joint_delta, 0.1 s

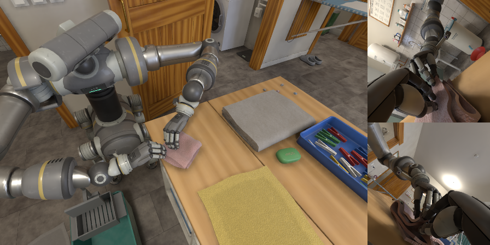R joints 128 30 -103 106 -137 -21 -143, 633 149 35, 0 83 -56, 0 56 83, 0, tips 13 30 106, 20 44 106, 2 43 108, -11 39 103, -23 40 92. L joints -35 95 77 133 99 -29 -31, 631 191 34, 40 -20 -89, -32 88 -34, 2, tips 13 -32 105, 18 -47 105, 3 -47 106, -10 -48 103, -23 -49 92. Torso joints 65. Camera 982 64 563, -60 30 -74, 44 90 0

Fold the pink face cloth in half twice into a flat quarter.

R492501509503501509490499t502521492i497489495m502492496r500500500l500500500 L499500499500499502500500t500500500i500500499m500500500r500500500l500500500
